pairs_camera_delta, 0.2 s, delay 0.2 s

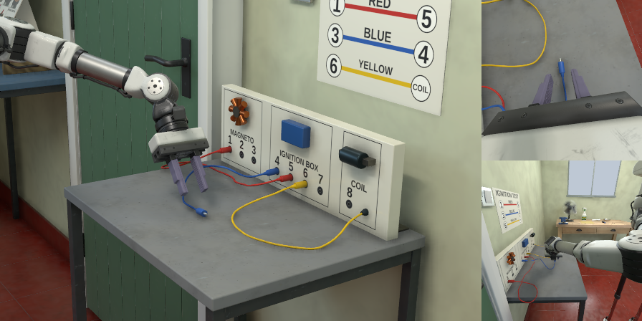R -97 54 1633, 33 90 -29, -85 14 -51, 36. Base. Camera 1405, 2 -95 -31

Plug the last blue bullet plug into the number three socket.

position x=+3 y=+7 z=-2 rotation rx=+0.0 ry=+1.2 rz=+0.4 grip=-8
